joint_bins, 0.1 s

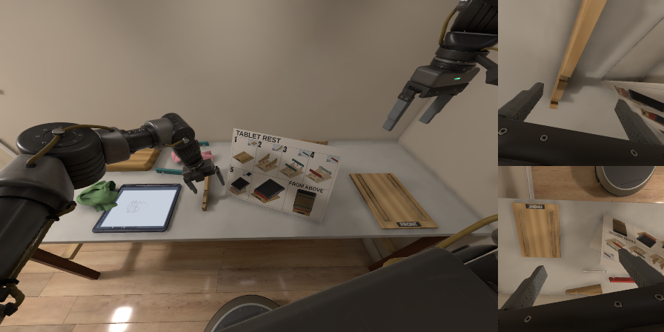R joints -4 137 9 107 -75 46 119, 376 -510 418, 0 0 -100, 0 100 0, 110. L joints 92 2 -111 62 -64 22 -30, 587 20 82, -11 -21 -97, -8 -97 22, 110. Torso joints 716. Base. Camera 128 -23 634, 68 -19 -71, -28 -96 0

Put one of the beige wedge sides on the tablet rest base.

128 128 128 128 128 128 128 255 131 123 122 124 125 128 123 255 128 128 128 128
